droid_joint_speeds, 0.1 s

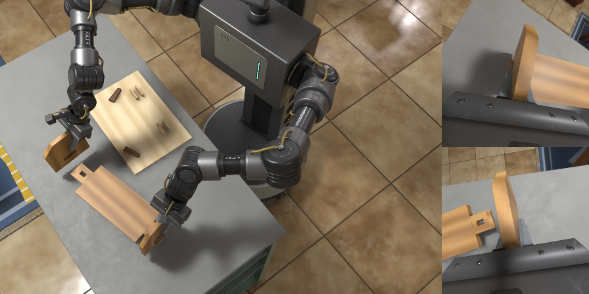R joints 119 25 -124 89 -60 -1 -20, 686 -252 127, 48 -6 -88, -11 -99 1, 15. L joints 111 20 -112 86 -61 -5 -20, 693 157 116, 49 -6 -87, 4 -99 9, 15. Torso joints 599. Base. Camera 918 568 1544, -34 -28 -90, -65 76 1

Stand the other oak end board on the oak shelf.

[-0.11, -0.19, 0.04, -0.27, 0.14, 0.11, -0.31, 1.00, 0.00, 0.00, 0.00, 0.00, 0.00, 0.00, 0.01, 1.00, 0.000, 0.000, 0.000, 0.00]
